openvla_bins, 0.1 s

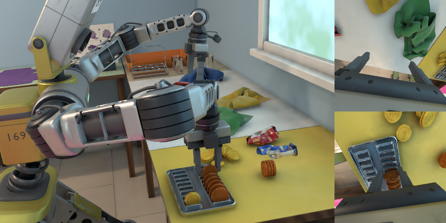R 108 149 916, 8 94 34, 98 -14 16, 42. L 104 -142 1315, -6 94 32, 21 33 -92, 110. Base. Camera 514, -7 -93 -35

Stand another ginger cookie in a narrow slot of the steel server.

128 130 129 128 128 128 91 128 128 128 128 128 128 255 128 128 128
